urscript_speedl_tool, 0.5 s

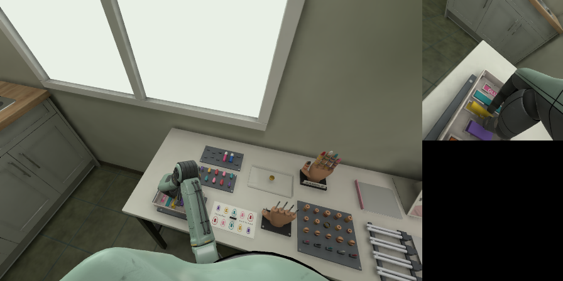R -160 819 384, 19 98 1, -92 18 33, 1, tips 20 41 149, 21 70 151, 8 54 75, -14 52 68. Base. Head 41 49. Camera 847, 0 75 66, 100 0 0

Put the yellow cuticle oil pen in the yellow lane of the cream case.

speedl(in_tool([0.000, 0.000, 0.000, 0.00, 0.00, 0.00]), a=5)
rq_move(233)
set_thumb([0.000, -0.013, 0.000])
set_index([-0.002, 0.013, 0.000])
set_middle([0.000, -0.002, 0.007])
set_ring([0.000, -0.001, 0.008])
set_base([0.000, 0.000, 0.000])
set_head([0.00, 0.00])
